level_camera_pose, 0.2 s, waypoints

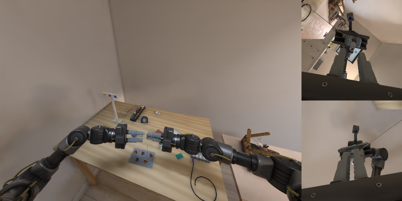R -7 436 350, -97 3 25, -8 91 -42, 9. L -51 425 335, 100 9 0, 8 -91 41, 26. Base. Camera 727, 0 53 85, 100 0 0
R498609338403503525492591458009 L487606334600509500508409541026 B500500500

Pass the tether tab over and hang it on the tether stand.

R498609338403503525492591458007
